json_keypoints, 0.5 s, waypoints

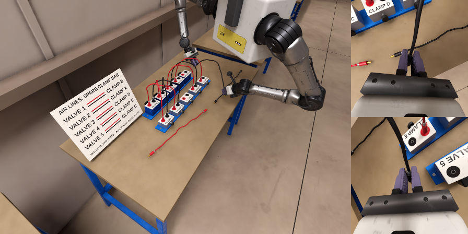R 21 -382 108, -23 62 -75, 97 12 -20, 12. L 11 -29 92, 6 -74 -67, -99 3 -13, 12. Base. Camera 772 719 885, -33 -62 -71, -89 46 1
{"right": {"points": [48.5, -456.9, 198.0, 4.9, -384.2, 111.7, 36.3, -380.3, 105.1]}, "left": {"points": [3.2, 59.5, 173.2, -5.0, -28.3, 90.1, 26.9, -29.2, 94.2]}, "base": [0.0, 0.0, 0.000]}

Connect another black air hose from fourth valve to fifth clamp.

{"right": {"points": [190.9, -472.5, 197.6, 131.4, -376.8, 155.3, 149.4, -368.3, 154.0]}, "left": {"points": [-42.5, -81.7, 144.7, -12.2, -193.2, 110.7, 6.6, -186.7, 112.0]}}
